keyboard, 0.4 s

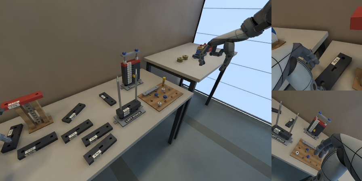R 322 203 464, 0 100 0, -59 0 81, 61, tips 12 12 134, 26 90 136, 7 90 136, -11 43 71. L -629 506 303, -2 95 32, 100 0 4, 62, tips 12 -12 134, 25 -89 135, 7 -90 135, -11 -44 72. Base. Head -11 36. Camera 576, 0 59 81, 100 0 0

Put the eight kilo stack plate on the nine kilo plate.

L> a5 r1 w5 k3 e16 x1
